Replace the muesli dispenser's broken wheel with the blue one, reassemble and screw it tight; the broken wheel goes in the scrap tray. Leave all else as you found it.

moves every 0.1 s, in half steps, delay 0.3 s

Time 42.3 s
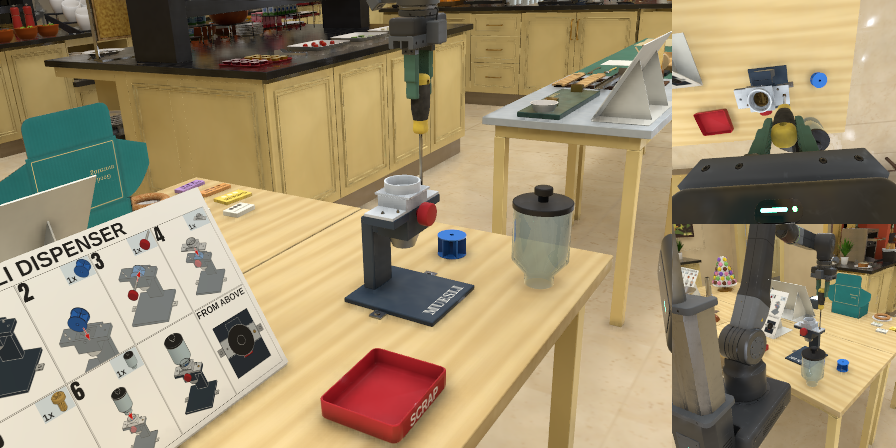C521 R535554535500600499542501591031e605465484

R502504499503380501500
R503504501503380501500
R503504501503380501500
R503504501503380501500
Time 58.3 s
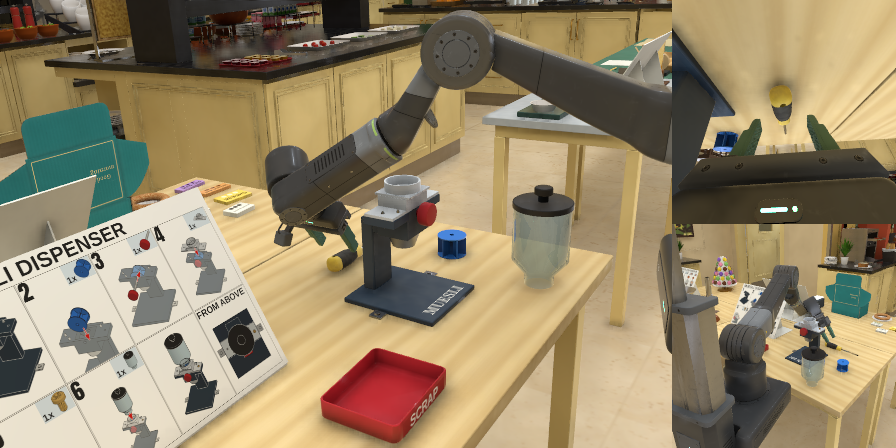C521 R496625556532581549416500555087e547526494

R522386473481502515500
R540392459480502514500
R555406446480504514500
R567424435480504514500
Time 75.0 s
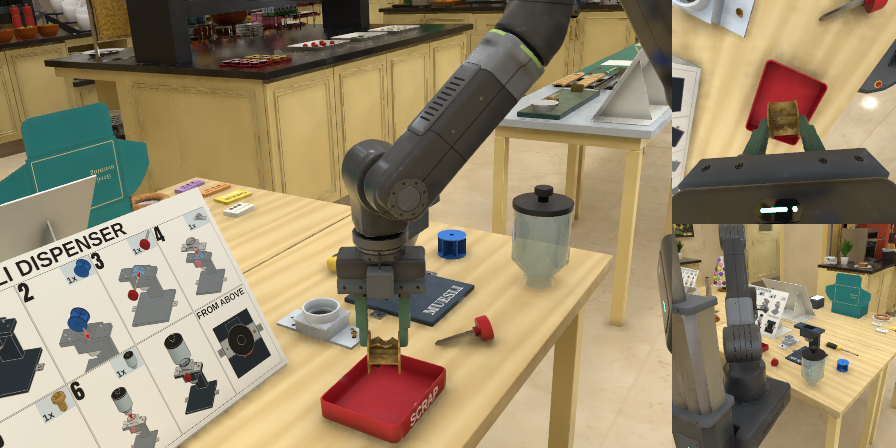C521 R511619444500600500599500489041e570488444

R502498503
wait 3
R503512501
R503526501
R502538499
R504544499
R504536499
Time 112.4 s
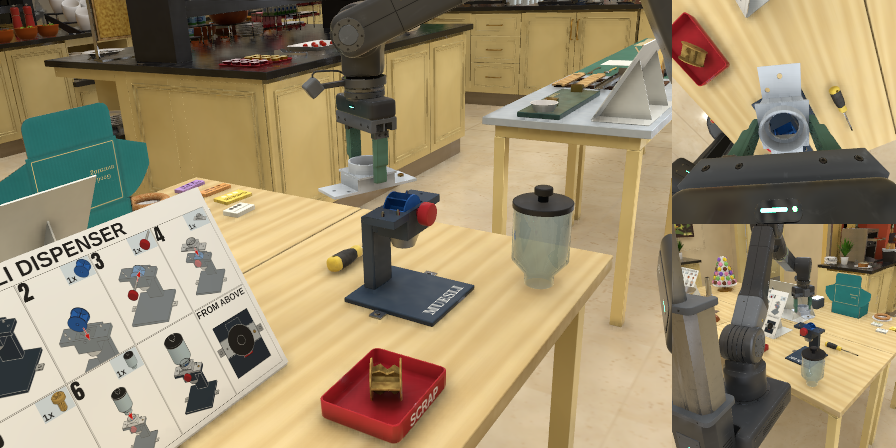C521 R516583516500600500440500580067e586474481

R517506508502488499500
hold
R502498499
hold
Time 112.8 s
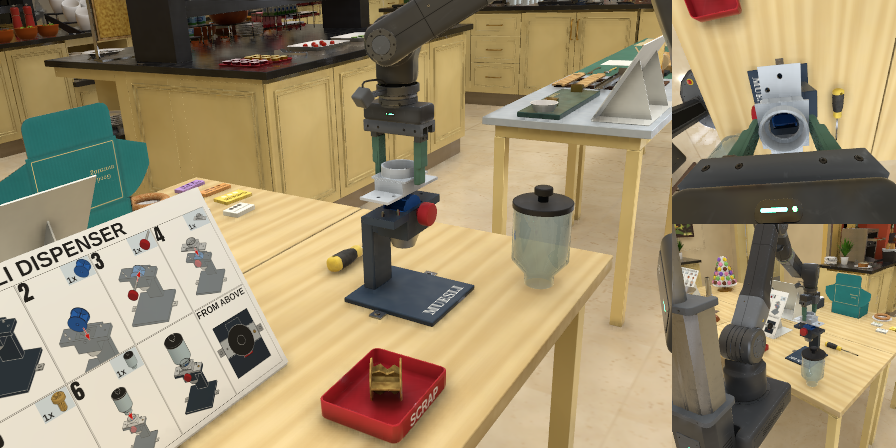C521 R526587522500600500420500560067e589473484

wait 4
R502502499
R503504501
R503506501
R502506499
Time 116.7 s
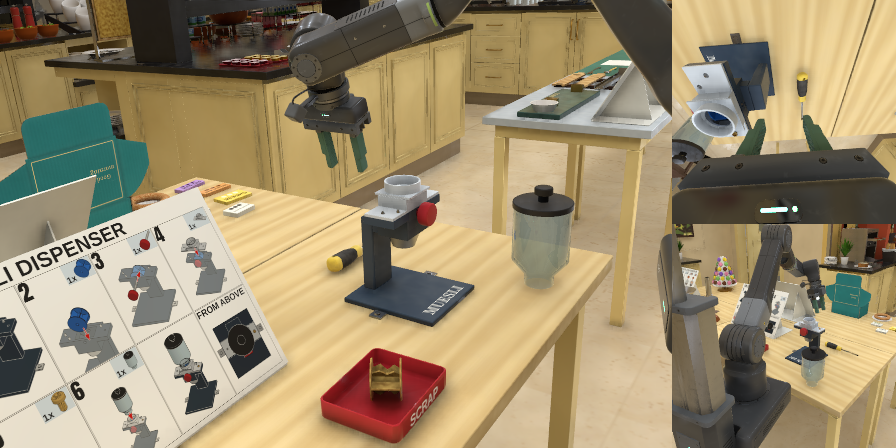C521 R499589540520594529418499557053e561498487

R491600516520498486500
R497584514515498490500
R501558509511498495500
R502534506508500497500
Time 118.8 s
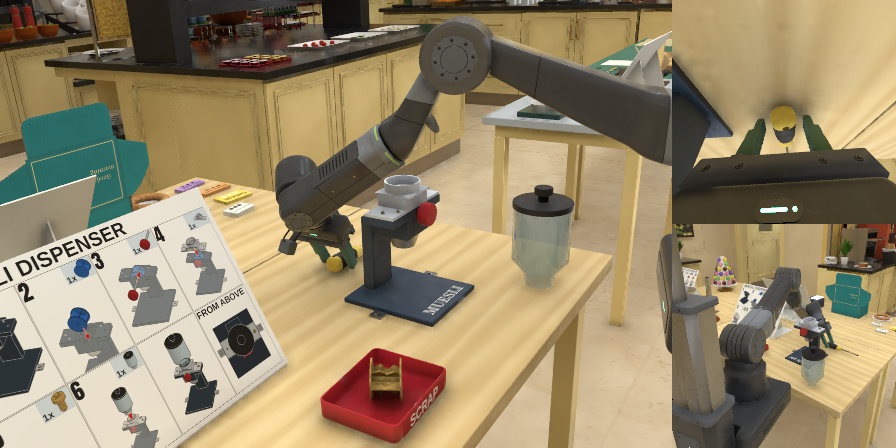C521 R497639556527587542416500555053e546533496

R503498501500500500460
R502498499500500500460
hold
R500498500500500500466
hold
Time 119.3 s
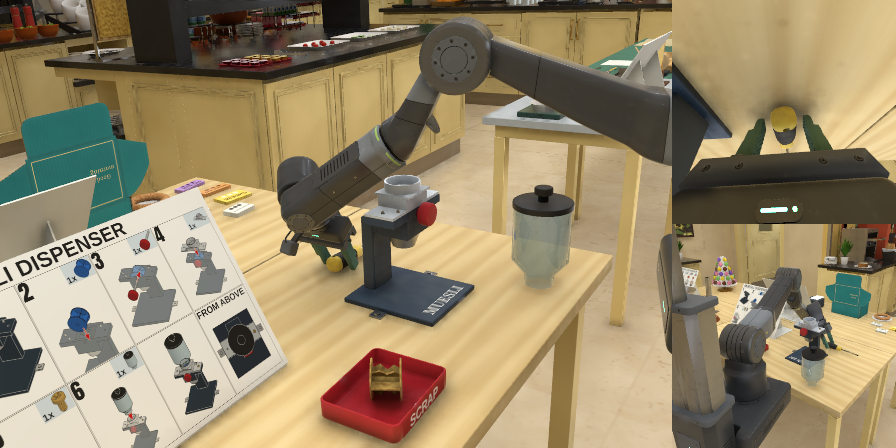C521 R497639556527587542416500555034e546533496

hold
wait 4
R499482498495500503500
R492462496487500506500
R484436491475500512500
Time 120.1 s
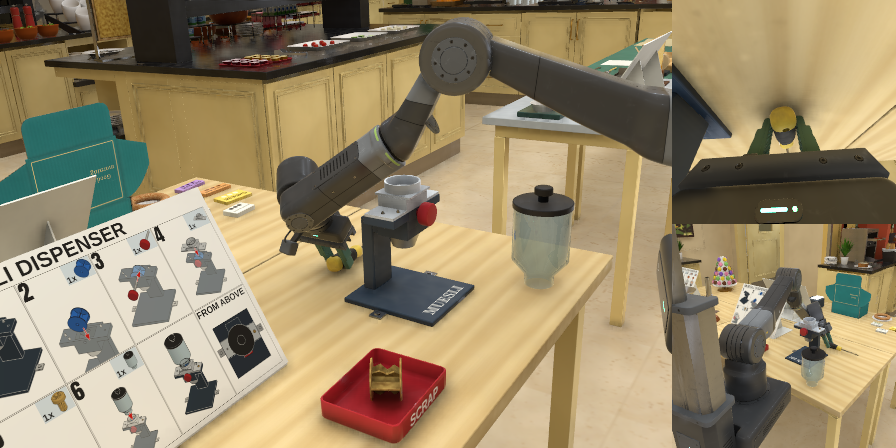C521 R497639556527587541416500555033e546533496

R478418486464500518500
R478404479456498520500
R481400472451496521500
R486400466450494522500
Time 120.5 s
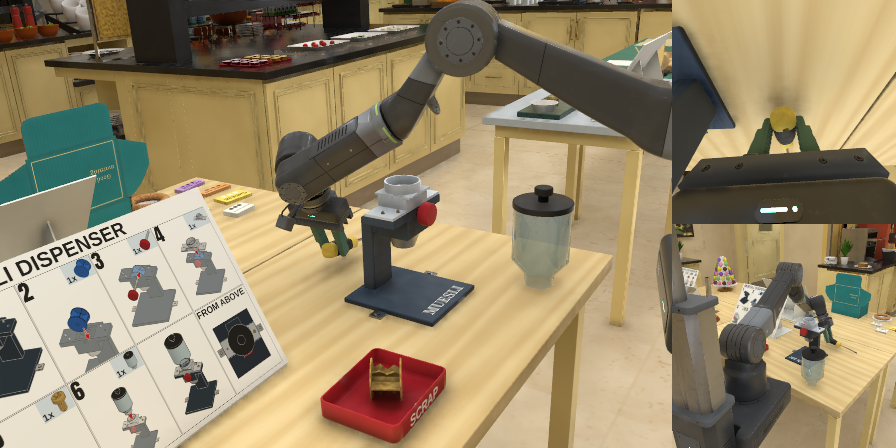C521 R494627554519595525416502555033e550523499

R493406458448494523500
R500420454448492526500
R503434452446490527500
R506450452445492530500
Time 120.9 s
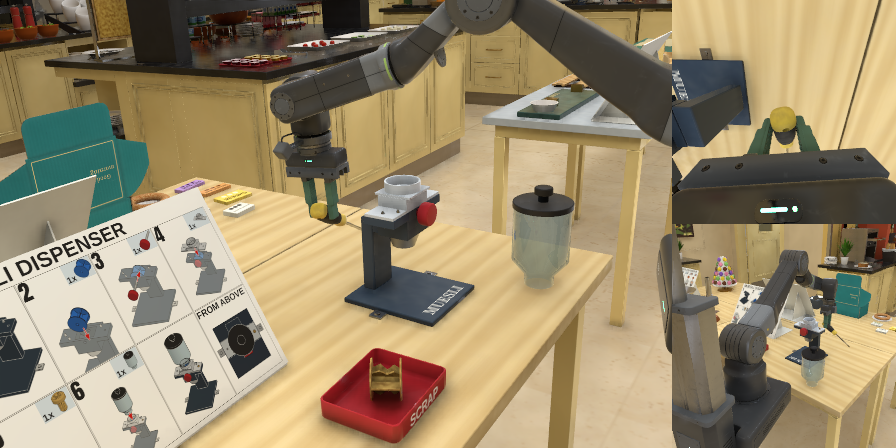C521 R491607547503599489413508549033e559511504

R504464456445494530500
R502476460445494530500
R498486465445494530500
R495492472450496529500
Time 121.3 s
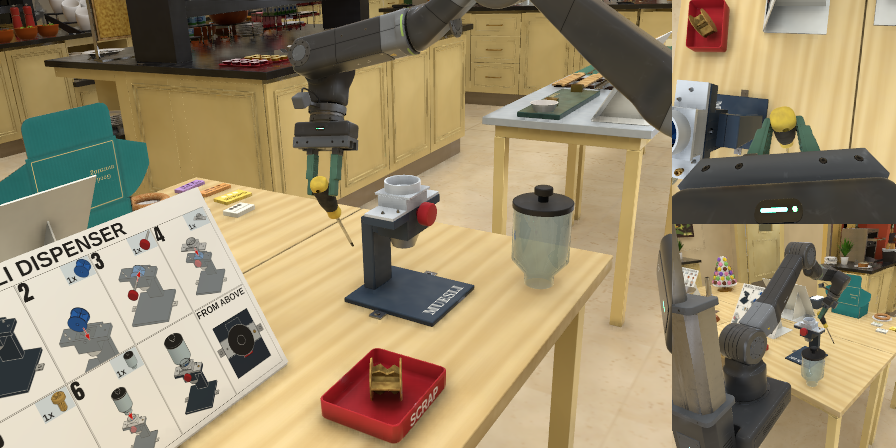C521 R491596537484586451409506541033e566505511

R494498477455498526500
R497504485465500519500
R497512492477500513500
R498518494
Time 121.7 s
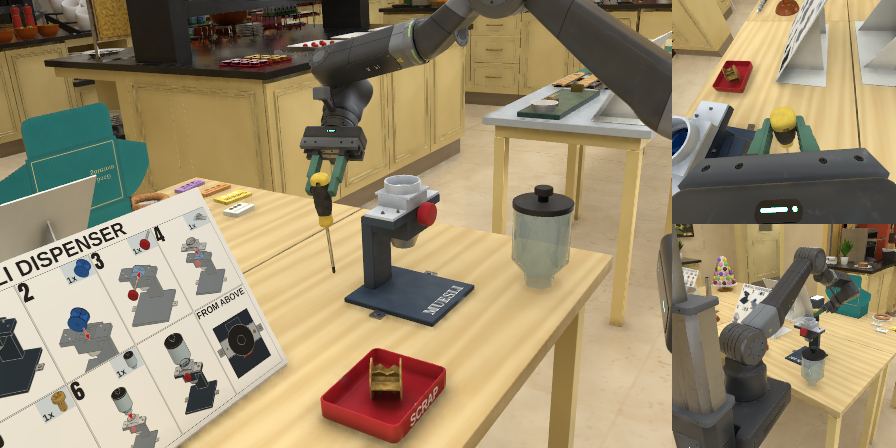C521 R490594530471558424407501536033e567512520

R502524499496500501500
R509518513
R515514533500500500500
R523512552504500499500
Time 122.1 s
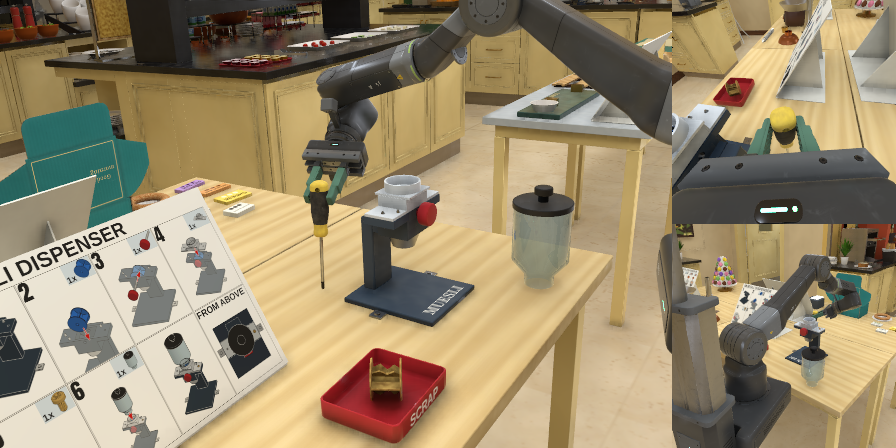C521 R489598530468547418407500536033e566518524

R529526567508500497500
R531544578515500494500
R530560579520502494500
R526558567518502495500
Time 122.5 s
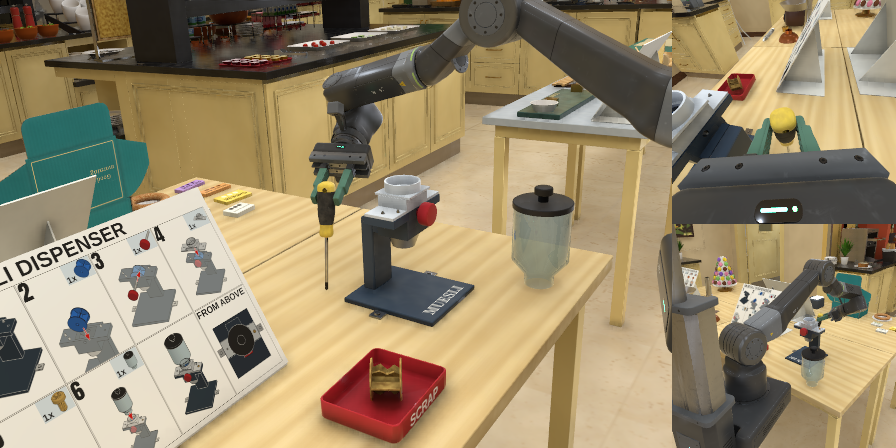C521 R494600540468548418407500536033e568523530

R524552554517500493500
R518542536514500493500
R512530521
R506514508506500498500
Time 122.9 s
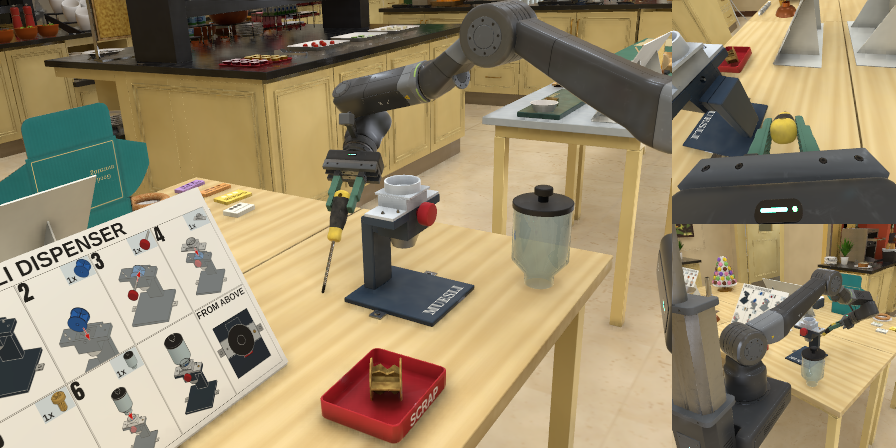C521 R499612556470558424407499537032e569532536

hold
hold
hold
R503488498508498497500
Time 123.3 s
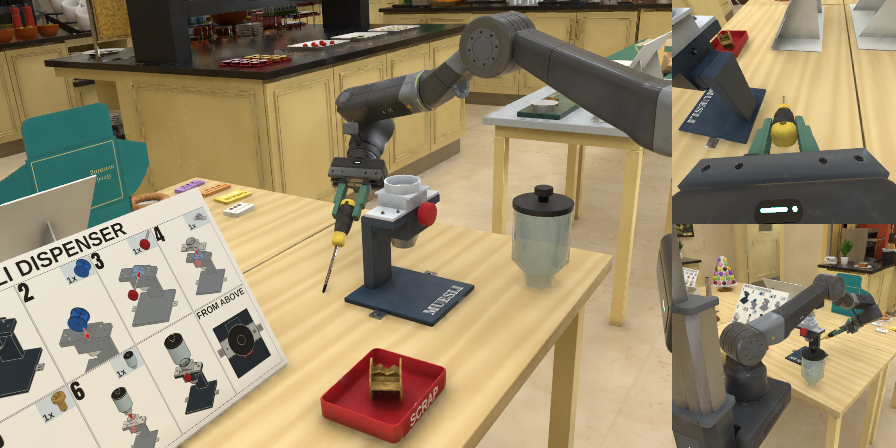C521 R501616559470560426407499537031e570535537

R507472495513496498500
R515450490529488500500
R525434488541482503500
R532424483549474505500
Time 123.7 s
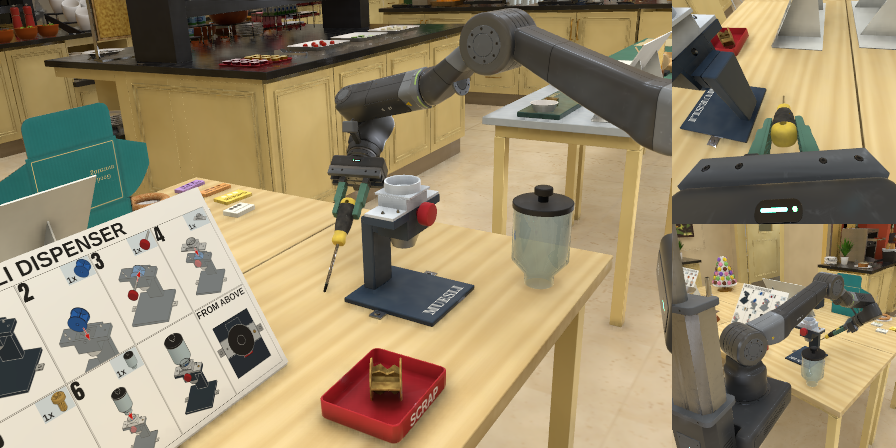C521 R501614559472564428407498535031e570531536

R536426485554468504500
R532444490557466498500
R529464500558468492500
R522482504554472487500
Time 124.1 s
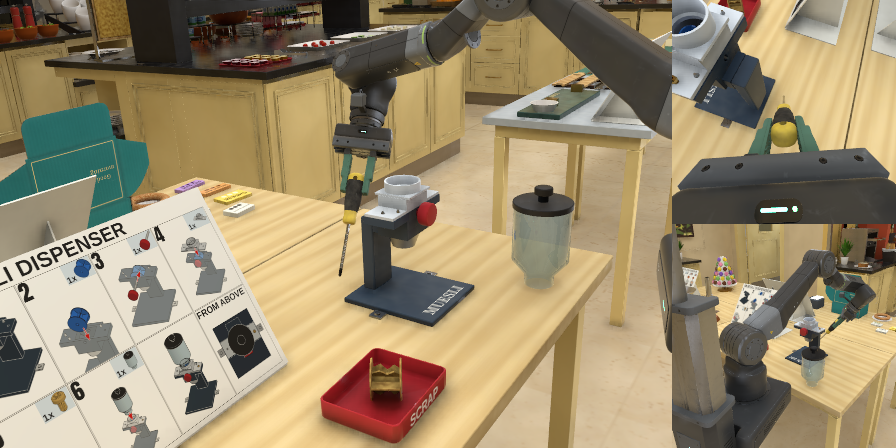C521 R508599556480585451402486515031e574505522

R519490506550478485500
R514496507541486486500
R509502506529492490500
R505516504515496494500
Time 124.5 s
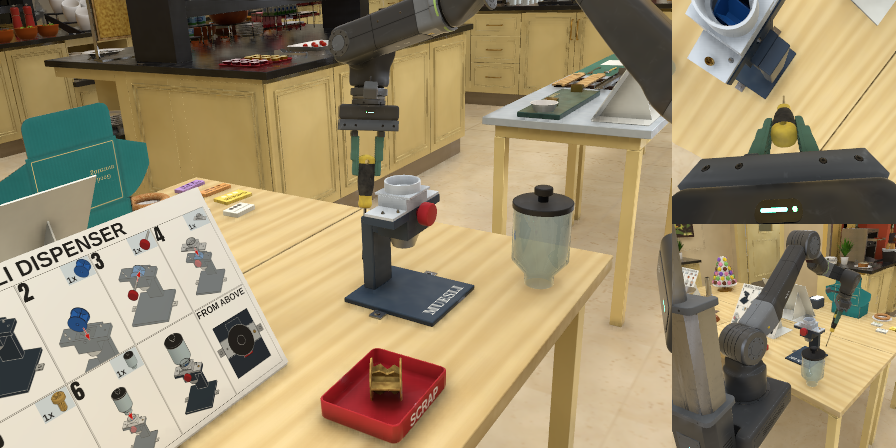C521 R513594557495599486401493490031e576493509

R503528501506498498500
R503530498
R503526498
R502514499
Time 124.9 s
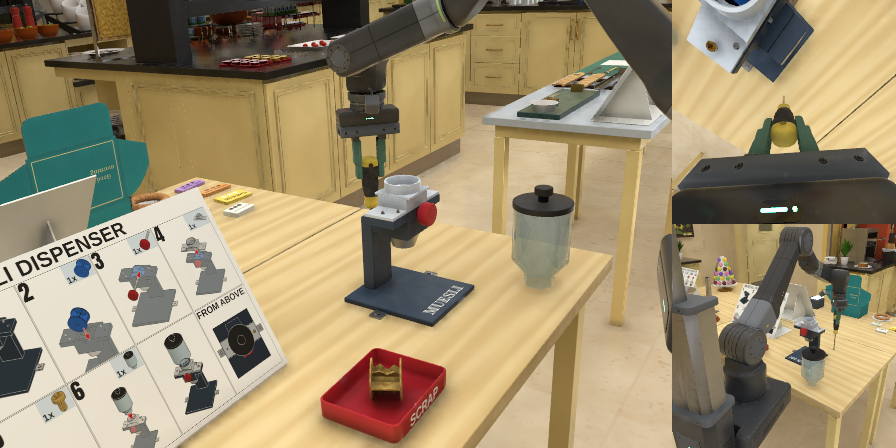C521 R514598558500600500401500485031e574492505

hold
hold
hold
hold
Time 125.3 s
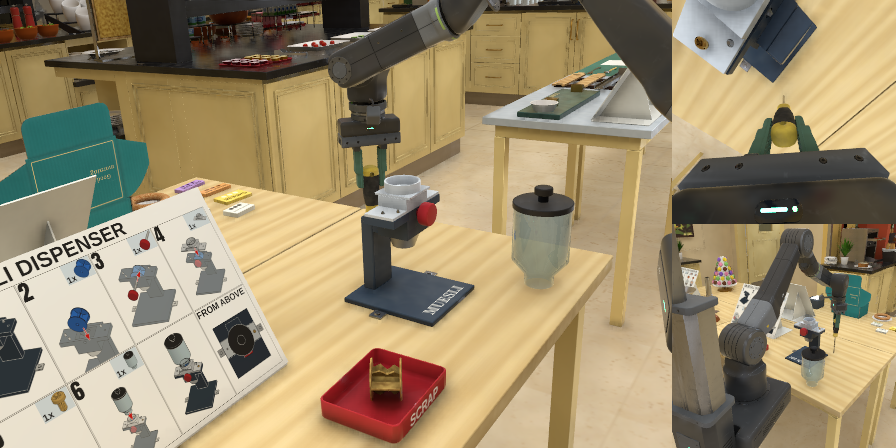C521 R514600558500600500401500485031e573493506

R503484498
R505458497
R516416499501496502500
R527390501500494500500
R536376502500492500500
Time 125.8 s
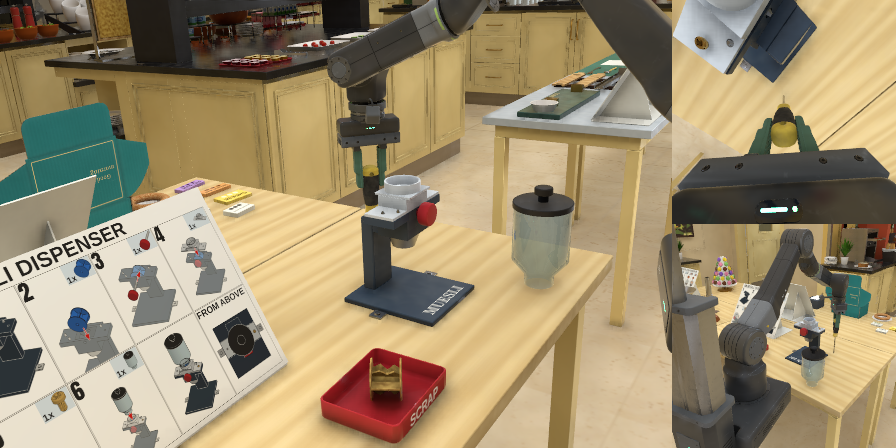C521 R514598558500600500401500485031e575491505

R539378500500490500500
R545380488500488500500
R549388476499486498500
R551410453499488498500
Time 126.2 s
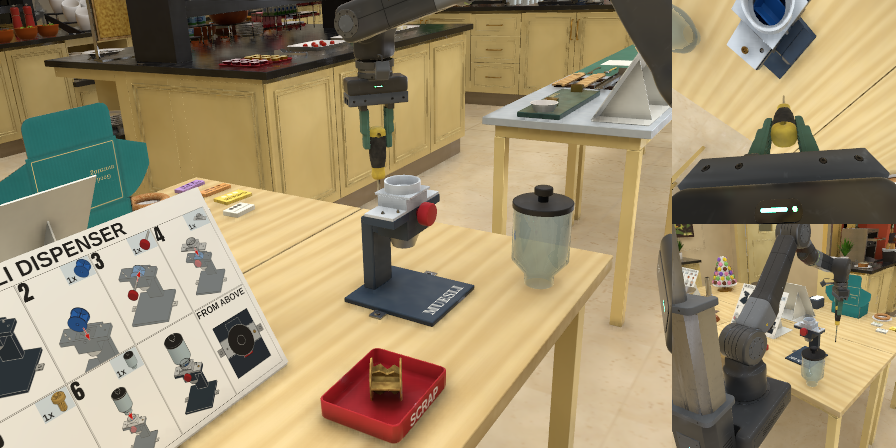C521 R520575559499600501402499480031e586480500

R546436432500490500500
R537462419500490500500
R527486416499492498500
R518502434
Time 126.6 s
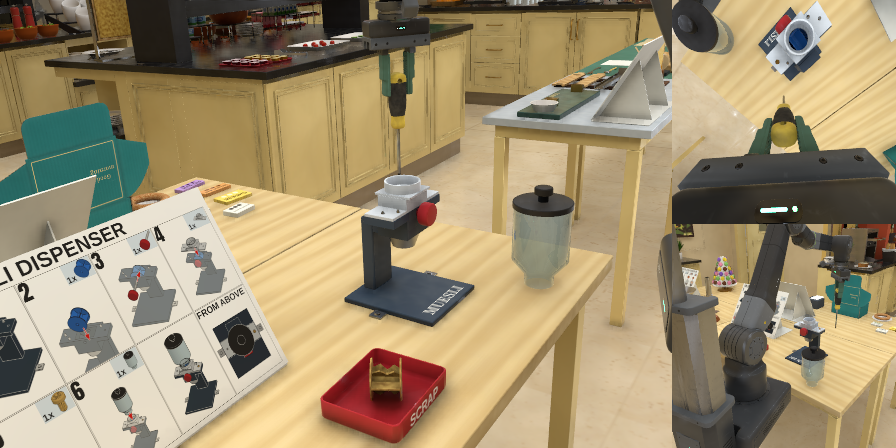C521 R530553552500600500404500471031e600469491

R511506459500498500500
R505504479
hold
hold
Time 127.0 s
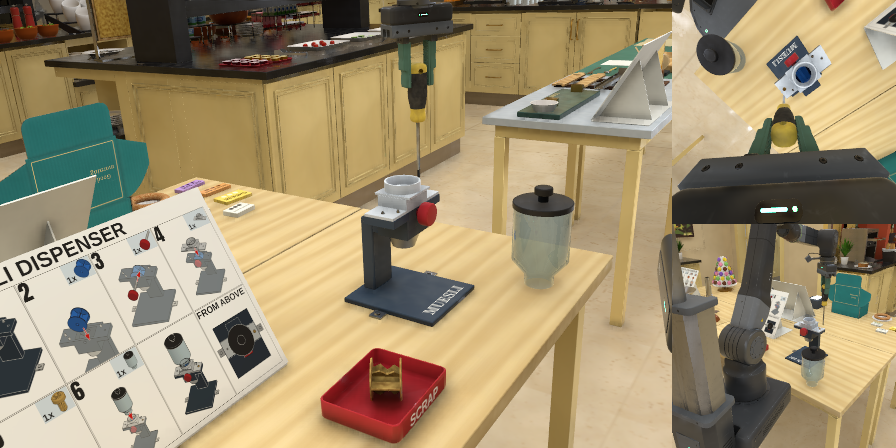C521 R536551536500600500406500467031e607464483

hold
hold
hold
hold
R502504499
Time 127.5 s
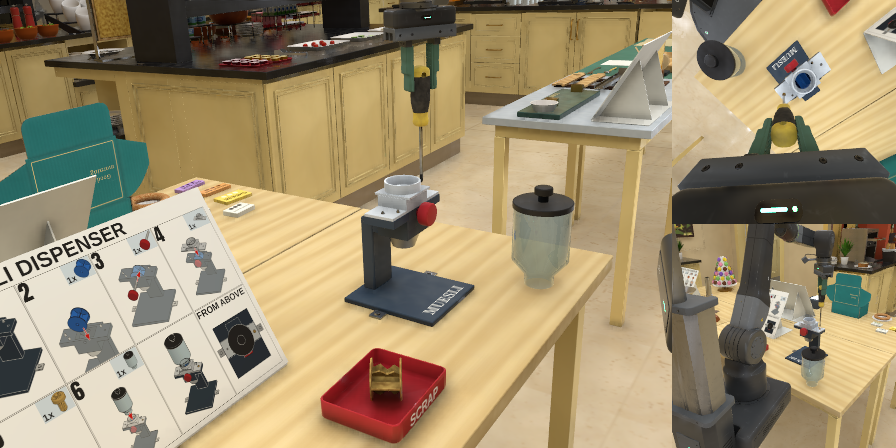C521 R536551535500600500406500466031e607464483

R502508499
R502510499
R502510499
R502510499
R502508499
R502506499
